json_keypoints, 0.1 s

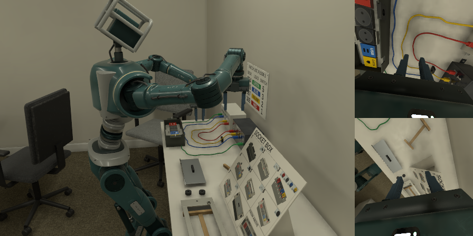R 431 -292 336, 0 0 -100, 87 -50 0, 58. L 497 194 118, -1 -1 -100, 96 -27 -1, 28. Base. Camera -199 -1340 728, 32 88 -34, 94 -35 -3
{"right": {"points": [430.7, -291.9, 456.1, 397.2, -272.1, 336.0, 464.9, -311.2, 336.1]}, "left": {"points": [497.8, 195.4, 237.8, 519.9, 187.5, 117.7, 473.4, 200.6, 118.0]}, "base": [0.0, 0.0, 0.000]}

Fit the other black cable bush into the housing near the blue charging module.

{"right": {"points": [430.8, -292.2, 456.1, 397.3, -272.3, 336.1, 465.0, -311.4, 336.1]}, "left": {"points": [526.7, 151.0, 236.9, 549.6, 143.0, 116.9, 503.1, 156.2, 116.9]}, "base": [0.1, -0.1, 0.000]}
